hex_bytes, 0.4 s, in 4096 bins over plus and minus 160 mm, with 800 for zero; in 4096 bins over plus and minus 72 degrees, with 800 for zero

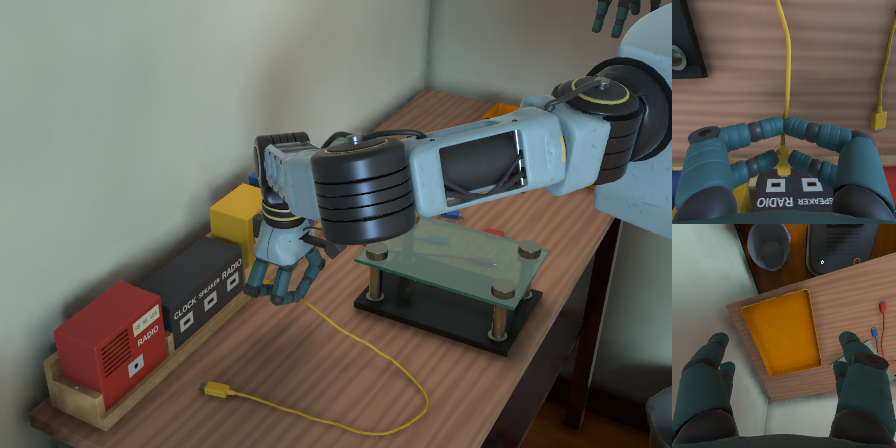R 510 521 1533, 0 100 0, -70 0 -71, 112, tips 19 -66 131, 19 66 131, -19 66 131, -19 -66 131. L -63 757 1026, 0 100 -1, -51 -1 -86, 0, tips 19 5 109, 19 -7 109, -19 -13 108, -19 12 108. Base. Camera 1599, 0 52 85, 100 -1 0

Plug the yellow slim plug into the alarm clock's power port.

7FC7FB8038008008000008008008008008008008008008008008008007F849A7D97F07E881AFF8800800800800800800800800800800800800800800800
